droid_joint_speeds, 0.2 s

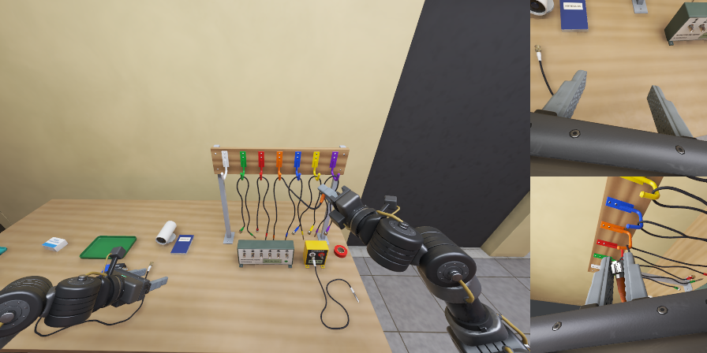R joints 35 30 -19 136 -44 -60 -44, 579 -166 469, 93 36 -9, 11 -49 -87, 14. L joints 7 56 -11 126 -57 -38 -93, 492 347 209, 67 -23 -71, -33 -95 0, 75. Torso joints 868. Base. Head 0 31. Camera 140 -1 787, 85 0 -52, 0 -100 0

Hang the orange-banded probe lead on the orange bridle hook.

[-1.00, -0.61, 0.49, -0.17, 0.68, 0.38, -1.17, 1.00, 0.01, 0.00, -0.01, 0.01, -0.01, -0.01, 0.01, 0.32, 0.001, 0.000, 0.000, 0.00, 0.00, 0.00]
